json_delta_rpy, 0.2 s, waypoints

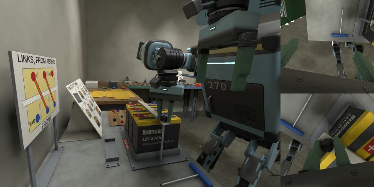R 465 0 181, 0 0 -100, 65 -76 0, 25. L 471 176 334, -1 0 -100, -34 -94 0, 110. Base. Camera 751 364 352, -44 -88 -19, -90 44 5

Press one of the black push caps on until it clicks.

{"right": {"position": {"x": -0.3, "y": -0.9, "z": 8.1}, "grip": 0.33}, "left": {"position": {"x": -0.2, "y": -0.2, "z": -0.3}}, "base": {"forward": 0.2, "left": 0.0, "turn_left": 0.0}}
